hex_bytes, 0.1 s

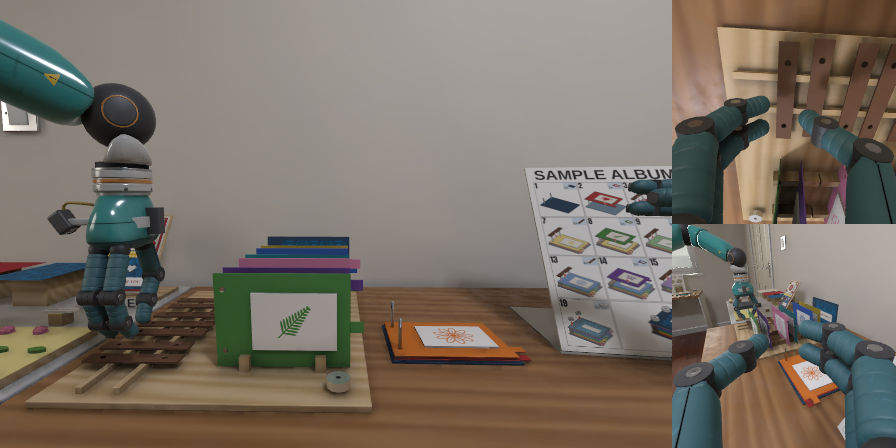R 324 -1 334, -92 0 40, 40 0 92, 26, tips 0 -22 145, 12 21 146, -12 21 147. L -244 143 385, 1 100 1, 2 -1 100, 25, tips 0 22 146, 12 -20 147, -12 -21 147. Base. Head 36 4. Camera 212, 0 8 100, 100 0 0

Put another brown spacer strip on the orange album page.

800800800800800800CB58008008008008008008008008008017FE80C800800800CD5800800800800800800800800800800800800800800
